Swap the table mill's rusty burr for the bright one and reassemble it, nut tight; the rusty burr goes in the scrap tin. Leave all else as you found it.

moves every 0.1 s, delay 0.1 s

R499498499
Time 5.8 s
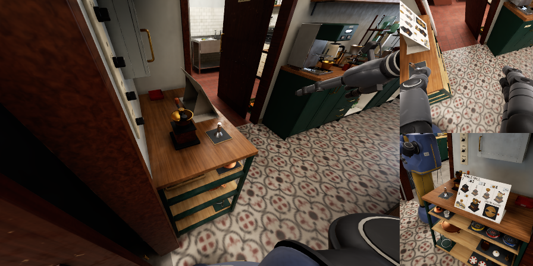C540 R619557375502568574600498500152t500408677i515590678m485590678e689513233 E486540

E490500
E465500
R498499499 E432499
E407499
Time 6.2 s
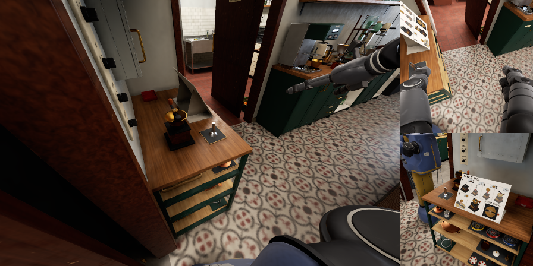C540 R600557388492568573599498512152t500408677i515590678m485590678e687513256 E479540

E398499
E411499
E441499
hold
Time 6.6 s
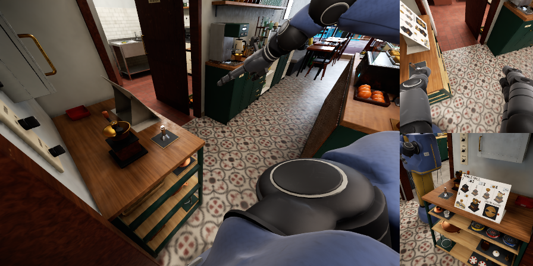C540 R539557412467568566588498547152t500408677i515590678m485590678e667513319 E458540

hold
hold
hold
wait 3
B500498502
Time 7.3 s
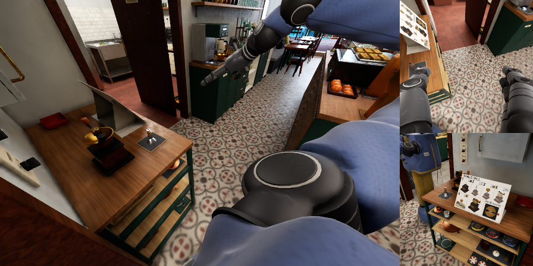C540 R526557414463568563585498552152t500408677i515590678m485590678e660513330 E454540

B499495506
B498490511
B497486516
R500499500 B496482521
